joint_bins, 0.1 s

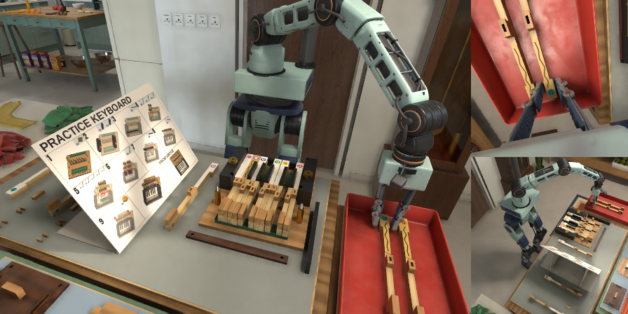R joints -44 67 1 59 -1 53 45, 491 458 39, 0 1 -100, 1 -100 -1, 32. Torso joints 437. Base. Camera 1150 294 579, -79 -30 -54, -35 94 0

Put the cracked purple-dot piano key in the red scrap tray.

128 126 128 129 128 129 128 58 128 128 128 128
